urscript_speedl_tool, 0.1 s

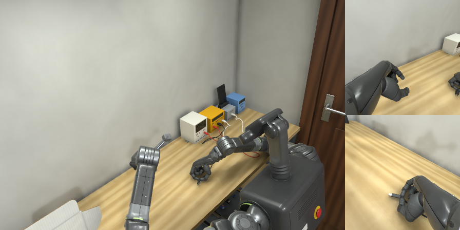R 52 1014 1054, -16 93 -34, -90 0 43, 0, tips 17 36 107, 21 52 108, 6 43 69, -10 40 61, -20 39 55. L -145 781 906, 22 92 31, 69 8 -72, 14, tips 15 -26 125, 15 -68 126, 6 -43 74, -10 -40 66, -21 -39 60. Base. Camera 1012, -4 52 86, 100 7 0

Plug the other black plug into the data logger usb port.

speedl(in_tool([0.004, 0.001, -0.009, 0.00, 0.00, 0.00]), a=5) # right
rq_move(255) # right
set_thumb([0.001, -0.021, 0.014]) # right
set_index([0.000, 0.013, 0.008]) # right
set_middle([0.000, 0.000, -0.009]) # right
set_ring([0.000, 0.000, 0.000]) # right
set_little([0.000, 0.000, 0.000]) # right
speedl(in_tool([0.011, 0.000, 0.006, 0.00, 0.00, 0.00]), a=5) # left
rq_move(217) # left
set_thumb([0.000, 0.000, 0.000]) # left
set_index([0.000, 0.000, 0.000]) # left
set_middle([0.000, 0.000, 0.000]) # left
set_ring([0.000, 0.000, 0.000]) # left
set_little([0.000, 0.000, 0.000]) # left
set_base([0.000, 0.000, 0.00])
